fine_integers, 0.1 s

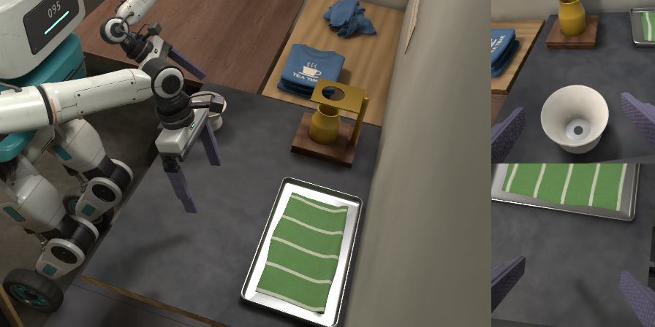R 575 -214 180, 31 -1 -95, -4 -100 0, 128. L 437 136 124, 77 17 -61, 22 -98 0, 128. Base. Camera 788 -866 969, -13 68 -72, 96 27 8
57456,-21398,18023,30999,-552,4953,12753,43717,13568,12447,-27200,-2991,-13300,12771,0,0,0

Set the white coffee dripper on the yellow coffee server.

57484,-21391,18012,30998,-554,4947,12753,45459,13979,9732,-27199,-2989,-13316,12771,5,1,0
